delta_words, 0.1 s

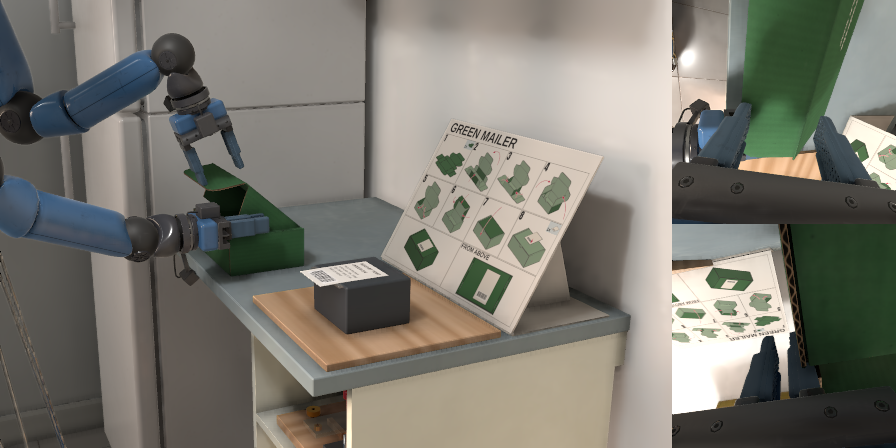R -136 411 1487, 90 -1 43, -43 0 90, 14. L -213 325 1545, 31 94 14, 85 -34 40, 64. Base. Camera 1350, 0 27 96, 100 0 0

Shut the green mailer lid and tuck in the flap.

R right 6 down 11 away 5 L right 0 tipaway 0 close 1 B500500500
